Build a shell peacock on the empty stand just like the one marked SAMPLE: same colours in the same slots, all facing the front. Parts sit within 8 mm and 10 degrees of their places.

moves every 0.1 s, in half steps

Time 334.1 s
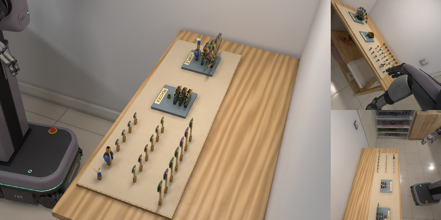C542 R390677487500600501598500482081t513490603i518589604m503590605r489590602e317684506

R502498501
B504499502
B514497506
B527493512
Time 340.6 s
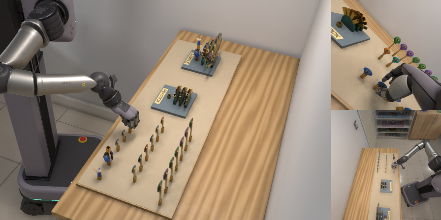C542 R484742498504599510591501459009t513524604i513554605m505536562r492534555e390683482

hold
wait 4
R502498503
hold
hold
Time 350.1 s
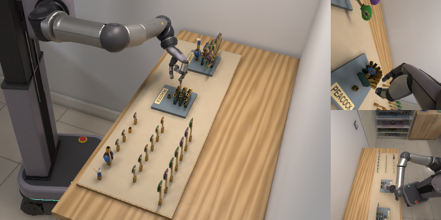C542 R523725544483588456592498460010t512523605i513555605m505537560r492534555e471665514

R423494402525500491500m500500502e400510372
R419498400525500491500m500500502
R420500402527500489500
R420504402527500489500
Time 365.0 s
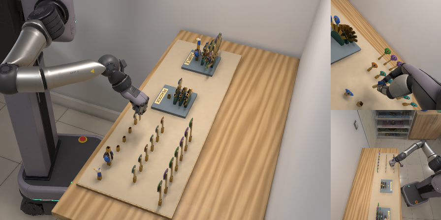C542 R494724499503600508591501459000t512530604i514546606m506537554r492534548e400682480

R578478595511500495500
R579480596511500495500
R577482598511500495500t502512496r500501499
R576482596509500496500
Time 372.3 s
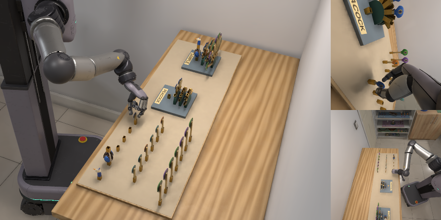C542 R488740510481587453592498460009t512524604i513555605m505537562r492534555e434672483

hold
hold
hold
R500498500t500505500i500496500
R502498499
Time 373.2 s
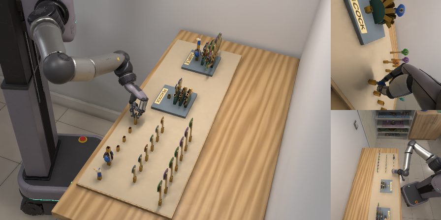C542 R489741510481587454592498460000t512530605i513548606m505537563r492534555e434673483

Rt500501499i500498499
R498498501t501506498i501494498m500500499r500500499
R498486501t501510496i501490496m500500497r500500497
R501468502t501512496i502489496
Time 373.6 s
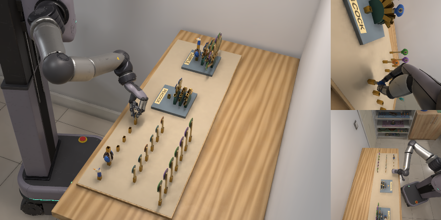C542 R488740510481587454592498460000t513531604i513547605m505537561r492534554e434673482

R505446504503500498500m500500497
R513434508509500496500m500500497r500500498
R526436514521500491500r500500498
R542448520530500487500m500500497r500500498
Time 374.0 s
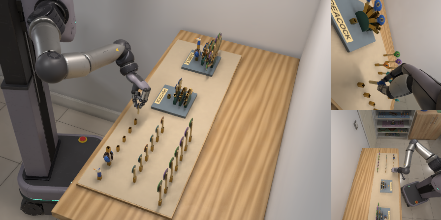C542 R491730511484590459592498460000t512531604i514547605m505537558r492534551e430671481

R555462525536500486500
R562472528538500484500m500500498r500500498
R563478530538500484500m500500498
R563482530538500484500
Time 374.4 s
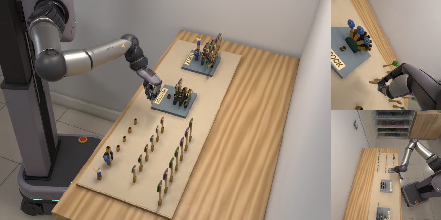C542 R503724517493598484591499459000t512531604i514547605m505537555r492534549e430669481

R563486530538500484500t502511497m500500498r500501498
R563488530538500484500
R563494530536500486500
R559500530533500488500e521504506
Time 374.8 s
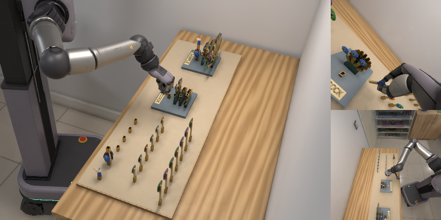C542 R515723523502600507591501459000t513531604i514547605m505537553r492535547e433668482

R548510528522500490500m500501499r500501499
R530518523
R514514514
R504506507502500499500
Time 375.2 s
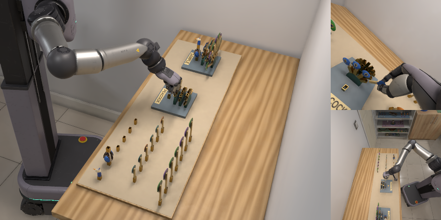C542 R521725527505599514591501459000t513531605i514547605m505538553r492536547e437668484

hold
hold
Rr499499502
hold
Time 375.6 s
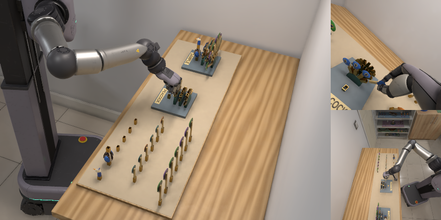C542 R521725527505599515591501459000t513531605i514547605m505538553r491535548e437669484

hold
Rr500499501
hold
Rr500499501
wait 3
R501502504
R501506504
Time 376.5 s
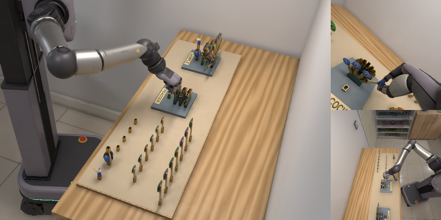C542 R521726527505599515591501459000t513531605i514547605m505538553r491534549e437668484

R502508506
R503508508
R502510511
R503512512
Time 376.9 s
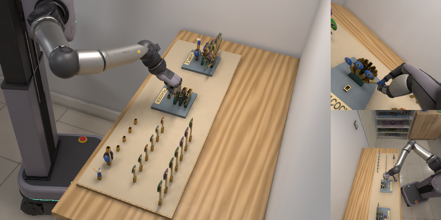C542 R521727528505599515591501459000t513531605i514547605m505538553r491534549e439669485

R506516516
R507518517
R506518516
R504514514
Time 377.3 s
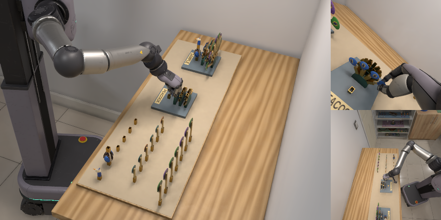C542 R522731530505599515591501459000t513531605i514547605m505538553r491534549e442669486

hold
R501502504
R499500503
hold
hold
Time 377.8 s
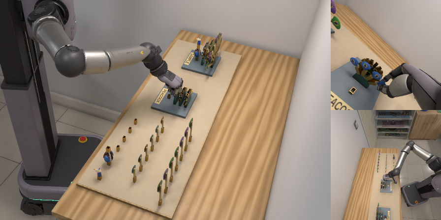C542 R523732531506599515591501459000t513531605i514547605m505538553r491534549e443669486

Rt501506498i501495498
R501502504t501500500i500499500
Rt500498500i500501500
Rt500497500i499503500
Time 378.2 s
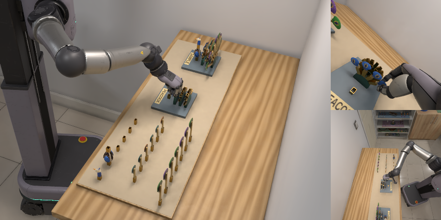C542 R523732531505599515591501459001t512529605i514549606m505538553r491534549e443669487

R500498500t500497500i499504500
R499492498t500494500i499506500m500500502r500500502
R497480495t500495500m500499505r500500504
R492470488t500497500m500499504r501500504
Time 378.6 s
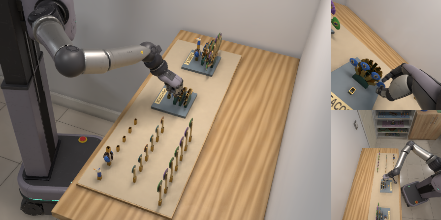C542 R523730531505599515591501459009t512524605i513554606m505537556r491534552e442669486

R486470464m500499506r501500503
R477478441502500499500m500500503r500500502
R469490415503500498500m500501503r500500502
R463500397505500497500m500500502
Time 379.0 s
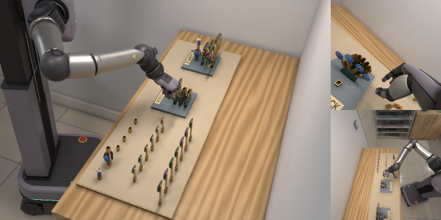C542 R518727519506598516591501459010t512524605i513555606m505537560r492534555e433670482

R460504387505500497500m500500502
R458508384506500498500
R460512390m500500501
R465514401504498499500
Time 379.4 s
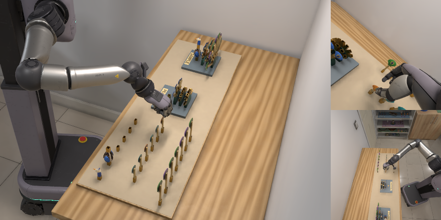C542 R511729498507598520591501459010t512524605i513555606m506537562r492534556e415676479

R472520422
R481526443502500499500
R489534469
R496538491
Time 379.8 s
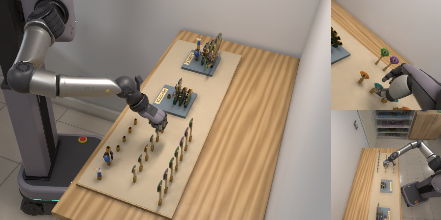C542 R508734488508597521592501460010t512524605i513555606m506537562r492534556e409679479

R498528501
hold
hold
hold
Rt500505500i500495500
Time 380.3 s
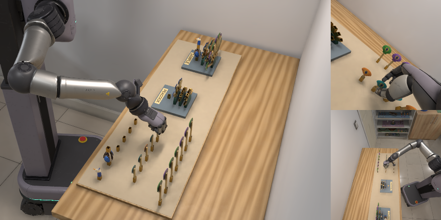C542 R508737488508597521592501460010t512524605i513555606m506537562r492534556e409679479

Rt500506500i500494500
Rt500506500i501494500
Rt500506500i501493500
Rt500505500i501494500
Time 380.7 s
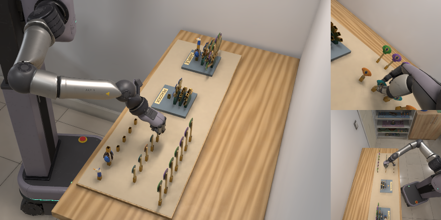C542 R508737488508597521592501460000t512530605i513549606m506537562r492534556e409679479

Rt500502499i500497499
Rt501506498i501493497r500500499
Rt501511496i502489495m500500497r500500497
R501496502t502514495i502490495
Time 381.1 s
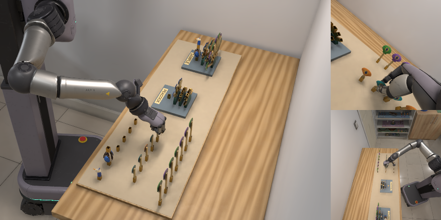C542 R508737488508597521592501460000t512529605i514546606m506537560r492534554e409679479

R501484502t502516495i502489495
R502466503t501516495i502487495m500500497r500500498
R502440506497500499500i502486495r500500498
R504418514492500503500
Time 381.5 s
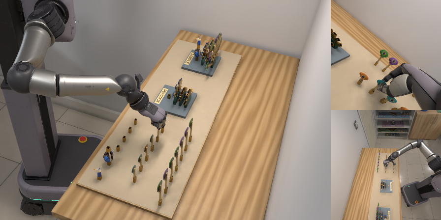C542 R508730489508598520592501460000t512532605i513548606m506537557r492534551e409679479

R516410538483500507500t502513496i503484495m500500497r500500498
R529412565473500511500
R539430591466500513500
R547450606462500516500i501485494m500500498r500501498
